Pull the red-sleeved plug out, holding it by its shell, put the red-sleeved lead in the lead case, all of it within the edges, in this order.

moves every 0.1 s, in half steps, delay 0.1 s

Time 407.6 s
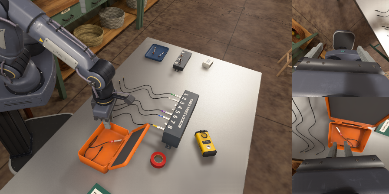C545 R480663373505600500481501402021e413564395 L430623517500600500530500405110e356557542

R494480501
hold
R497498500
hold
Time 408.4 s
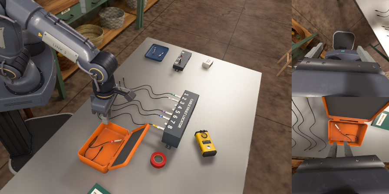C545 R479658373500600500476500403021e412564395 L430623517500600500530500405110e356557542

hold
hold
hold
hold
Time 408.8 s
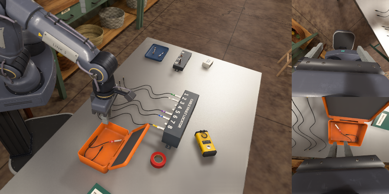C545 R479658373500600500476500403021e412564395 L430623517500600500530500405110e356557542

done
